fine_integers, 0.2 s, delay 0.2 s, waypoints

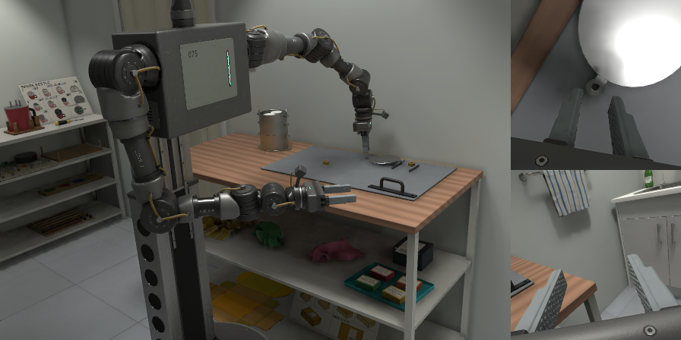R 476 137 932, 80 61 0, 61 -80 0, 64. L 227 804 851, 8 -1 -100, 30 -95 3, 28. Base. Camera 1043 -1015 1438, -58 75 -32, 80 59 -7
47551,13692,93214,-18447,-6195,-18475,6372,22659,80365,85055,30840,4716,1224,2785,0,0,0

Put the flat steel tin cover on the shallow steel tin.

47585,13722,93198,-18456,-6136,-18330,6372,22654,80417,83607,30826,4796,1264,2785,-69,2,6
